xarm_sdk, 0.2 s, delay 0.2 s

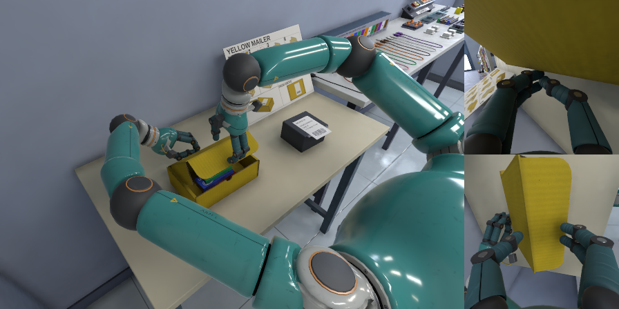R 488 126 983, 25 0 -97, -97 -5 -25, 59, tips 0 -39 146, 12 37 147, -12 38 147. L 642 141 863, -12 -75 -65, 11 64 -76, 0, tips 0 4 144, 12 -4 146, -12 -6 146. Base. Camera 57 423 1444, 59 -44 -68, -59 -80 0
right.set_servo_cartesian([487.7, 126.0, 983.0, -165.4, -0.5, -87.4])
right.set_gripper_position(399)
right.move_thumb(0.0, -38.8, 145.7)
right.move_index(11.5, 37.4, 146.6)
right.move_middle(-11.5, 37.5, 146.7)
left.set_servo_cartesian([642.4, 141.4, 863.1, -130.4, 0.0, 170.6])
left.set_gripper_position(0)
left.move_thumb(0.0, 4.0, 144.4)
left.move_index(11.5, -3.9, 146.3)
left.move_middle(-11.5, -5.6, 146.1)
base.move(0.0, 0.0, 0.0)

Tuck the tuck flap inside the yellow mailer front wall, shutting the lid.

right.set_servo_cartesian([499.3, 126.4, 952.9, -162.2, -0.6, -87.4])
right.set_gripper_position(404)
right.move_thumb(0.0, -39.3, 145.7)
right.move_index(11.5, 38.3, 146.8)
right.move_middle(-11.5, 38.4, 146.8)
left.set_servo_cartesian([642.3, 141.7, 863.4, -130.3, 0.0, 170.7])
left.move_thumb(0.0, 3.0, 143.9)
left.move_index(11.5, -2.8, 145.7)
left.move_middle(-11.5, -4.9, 145.3)
base.move(0.1, 0.0, 0.0)
